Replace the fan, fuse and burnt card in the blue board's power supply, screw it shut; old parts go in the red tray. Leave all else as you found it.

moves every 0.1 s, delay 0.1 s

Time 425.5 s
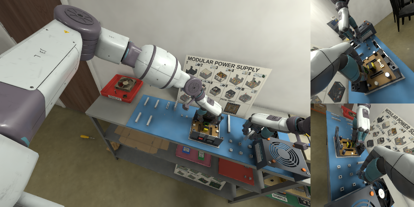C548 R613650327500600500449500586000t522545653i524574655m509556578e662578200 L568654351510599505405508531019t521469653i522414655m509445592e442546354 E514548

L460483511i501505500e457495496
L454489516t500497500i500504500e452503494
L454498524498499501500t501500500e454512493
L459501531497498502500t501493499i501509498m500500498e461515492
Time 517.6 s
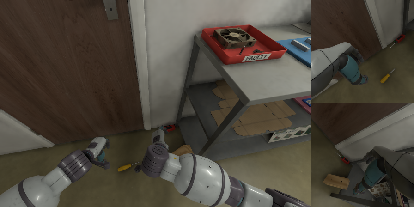C552 R515680318548587513480497598110t521493653i530623655m506624654e602643245 L433687308500600499507499400056t521480653i530404655m506404655e360620194 E494552

R500522500e500525502 L500523500e504528495
R500522500e500525502 L500522500e504528496
R500523500e500526502 L500522500e505528496
R500521500e500526502 L500521500e504527496
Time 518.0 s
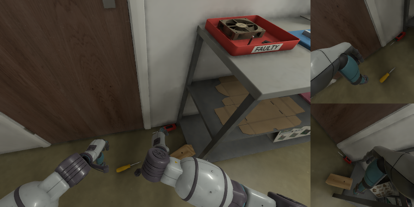C552 R515678315548587513480497598110t521493653i530623655m506624654e602643242 L433685304500600499507499400056t521480653i530404655m506404655e362620189 E494552

R500522500e500526502 L500523500e505528496
R500521501e500525503 L500522500e504527496
R500522501e500525502 L500522500e505527496
R500520500e500524502 L500520501e504526497
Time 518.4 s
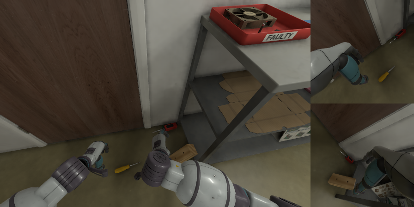C552 R516676311548587513480497598110t521493653i530623655m506624654e602642240 L433684301500600499507499400056t521480653i530404655m506404655e364621184 E494552

R500521500e500524502 L500521500e505526496
R500520500e500524502 L500520500e505526496
R500520501e500524502 L500521500e505526496
R500520501501500500500e500523502 L500520501e506526496
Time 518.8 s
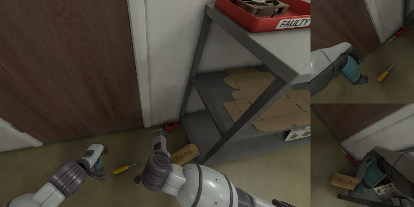C552 R516675308548587513480497598110t521493653i530623655m506624654e603641237 L434682298500600499507499400056t521480653i530404655m506404655e366620179 E494552

R500520501e500522502 L500520501501500500500e507525495
R500520500e500521502 L500520500e508525494
R500520500e500520502 L500520500e509525494
R500520501e501519502 L500520501e511525494
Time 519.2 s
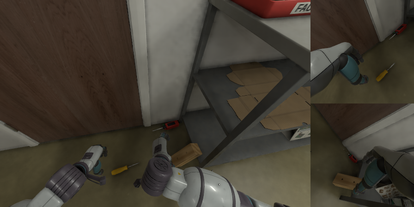C552 R516674306548587514480496598110t521493653i530623655m506624654e603641235 L434681295500600500507500400056t521480653i530404655m506404655e369621175 E494552

R500517501e500517502 L500517501e512524493
R500513500e500515502 L500513500e511521493
R500509499e501509501 L500509499e512516492
L500505500e511510494
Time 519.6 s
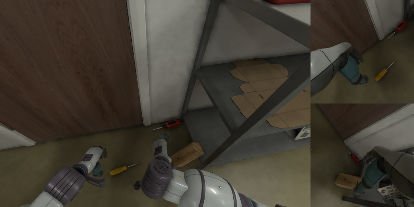C552 R516673304548587514480496598110t521493653i530623655m506624654e603642234 L434681294500600500507500400056t521480653i530404655m506404655e375625169 E494552

hold
hold
hold
R507509503t500501500i500499500 L502513501500497500500
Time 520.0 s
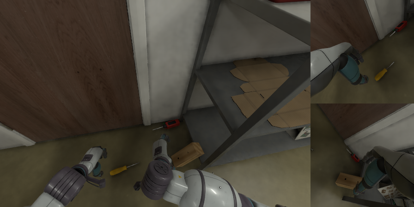C552 R516674304548587514480496598110t521493653i530623655m506624654e603642234 L434681294500600500507500400056t521480653i530404655m506404655e376626169 E494552

R514517506500499499500m500499500 L504528503500494500500
R521525509499498498500 L507543504500492500500
R523529510499497498500m500499500e523488499 L509550505500491500500
R525531511499497498500 L510555506500490501500
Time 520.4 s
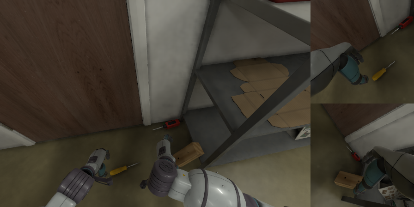C552 R523681307550586514478497598108t522494653i530622655m506623654e608640233 L436693295500600500515500401056t521480653i530404655m506404655e384631167 E494552

R524530511499498498500 L509555506501489501500e544523500
R522528510499498499500 L509551505501490500500
R520525508500498499500 L508545505501491500500
R516519507500498499500 L506535504501493501500
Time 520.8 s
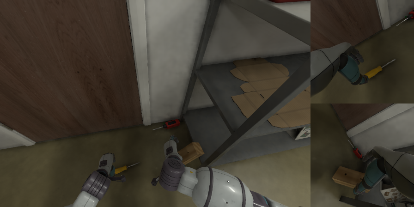C552 R533694311552584514475499597108t522494653i530622655m506623654e617635232 L440717298501600500531500405056t521480653i530404655m506404655e405642167 E494552

R512514505 L504525502500495501500
R506507503500499500500 L502513501
R502503501
hold
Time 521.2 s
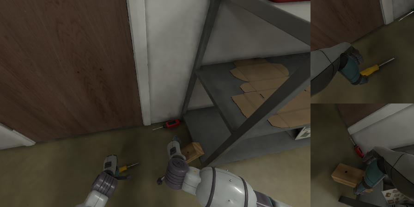C552 R537698313552584515473500596108t522494653i530622655m506623654e619634232 L441723298500600500535500406056t521480653i530404655m506404655e411644168 E494552

hold
R505508502t500503500i500497500m500497500e503497502 L500506500
R510517504t500505501i500497501m500498500e505496501 L500512500t500496500i500503500m500502500
R514523505t500501500i500499500e506496499 L500516500t500499500i500501500
R515525504t500502500i500499500m500499500e506497497 L500516501t500498500i500502500m500501500
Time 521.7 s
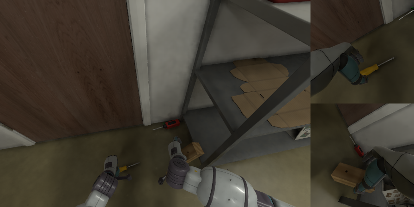C552 R539702314552584515473500596103t522497654i530620655m506621654e620632232 L441727298500600500535500406053t521478653i530405655m506405654e412645168 E494552

R516525505t500507501i500495501m500497501e506497498 L500515501t500501500
R515525505t500500499i500499500m500499500e505497498 L500515501t500500499
R513521504t500498499 L500513500t500500499
R510516503i500502499 L500510500t500499500
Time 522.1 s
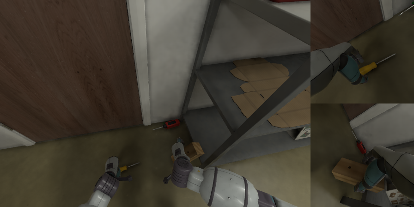C552 R545712316553584515473500596098t522500654i530617655m506619655e622631231 L441733299500600500535500406052t521478653i530406655m506406654e413646170 E494552

R505509502t500498500 L500505500t500500501
hold
L500500500
hold
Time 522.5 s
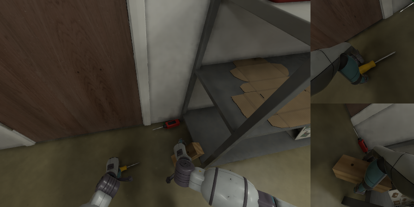C552 R547715316552584515473500596102t521497653i530619655m506620654e622631231 L441735299500600500535500406052t521478654i530406655m506406654e414646170 E494552

L500501500
L500502500
L500504500
L500505500
L500505500
